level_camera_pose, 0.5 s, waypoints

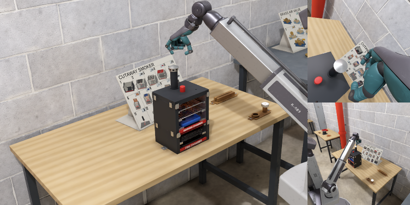R 84 555 1722, 4 100 -2, -90 4 43, 31, tips 15 13 108, 15 82 109, 6 36 87, -8 32 78, -18 32 69. Base. Camera 959, -2 41 91, 100 6 0
R521639680504600498410504543031t500500500i500500500m500500500r500500500l500500500 B500500500

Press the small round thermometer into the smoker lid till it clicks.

R560640710506600497413506550030l500500501
